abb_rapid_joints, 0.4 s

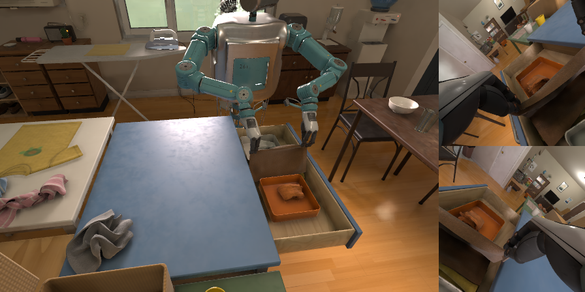R joints 84 28 -87 85 37 -64 72, 646 -120 170, 10 4 -99, 99 -4 10, 0, tips 14 41 124, 22 51 126, 3 49 124. L joints 78 28 -78 86 35 -64 64, 641 107 171, 10 -6 -99, -99 4 -10, 0, tips 12 -40 125, 21 -47 124, 4 -49 126. Torso joints 251. Base. Camera 1343 -390 785, -77 14 -63, 17 98 1
T_ROB_R: MoveAbsJ [83.9,28.1,-87.2,85.4,36.9,-63.9,72.2], vmax, fine, tool0;
T_ROB_R: g_MoveTo 0.0;
T_ROB_R: Set_thumb [13.8,40.5,123.9];
T_ROB_R: Set_index [21.8,50.9,125.8];
T_ROB_R: Set_middle [3.2,48.6,124.4];
T_ROB_L: MoveAbsJ [77.9,27.6,-78.5,86.3,34.6,-64.4,64.2], vmax, fine, tool0;
T_ROB_L: g_MoveTo 0.0;
T_ROB_L: Set_thumb [11.8,-40.0,124.5];
T_ROB_L: Set_index [21.3,-46.8,124.5];
T_ROB_L: Set_middle [3.6,-49.3,126.0];
Set_torso [250.8];
Set_base [0.0,0.0,0.0];

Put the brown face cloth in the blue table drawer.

T_ROB_R: MoveAbsJ [82.1,28.9,-88.0,88.9,33.4,-65.5,74.9], vmax, fine, tool0;
T_ROB_R: g_MoveTo 0.4;
T_ROB_R: Set_thumb [21.0,77.7,103.1];
T_ROB_R: Set_index [17.8,23.6,110.7];
T_ROB_R: Set_middle [5.2,37.9,117.8];
T_ROB_L: MoveAbsJ [75.7,29.2,-79.2,90.7,31.2,-66.1,67.3], vmax, fine, tool0;
T_ROB_L: Set_thumb [20.8,-80.2,102.0];
T_ROB_L: Set_index [17.7,-22.0,109.3];
T_ROB_L: Set_middle [5.5,-34.2,117.0];
Set_base [-0.1,-0.2,0.0];
